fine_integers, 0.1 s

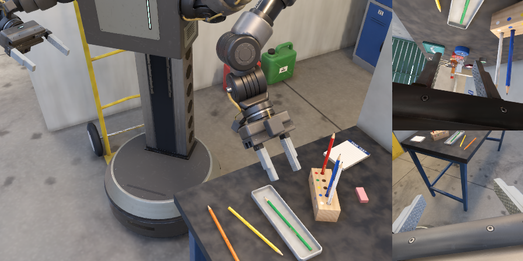R 434 -92 239, 21 89 -40, 98 -18 12, 110. L 562 573 152, 52 58 -63, -74 67 1, 50. Camera 1174 589 769, -71 -25 -65, -33 95 -1
43355,-9170,23883,-16455,-14803,-11844,11000,56218,57341,15183,-9251,20972,4475,4997

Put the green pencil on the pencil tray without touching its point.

done
